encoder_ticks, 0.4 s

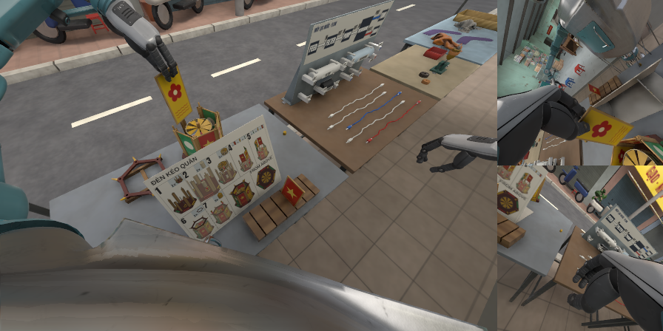R joints 78 72 -82 81 107 -48 -37, 520 -430 238, 3 -1 -100, 81 59 2, 21, tips 15 29 124, 24 65 125, 6 65 125. L joints 100 61 -77 75 128 -95 -88, 473 336 426, 21 -10 -97, 29 96 -4, 1, tips 15 -40 124, 24 -56 126, 7 -55 125. Torso joints 402. Base. Head 15 56. Camera 108 19 646, 54 15 -83, 26 -97 0
2932,2862,1111,2967,3265,1501,1632,21,15,29,124,24,65,125,6,65,125,3181,2740,1177,2906,3504,968,1048,1,15,-40,124,24,-56,126,7,-55,125,402,0,0,2048,2220,2685

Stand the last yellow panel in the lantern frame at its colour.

2932,2862,1111,2966,3265,1502,1632,22,15,29,124,24,65,125,6,65,125,3166,2768,1132,2825,3468,1073,1073,0,15,-45,122,23,-54,125,6,-53,124,402,0,0,2048,2218,2686
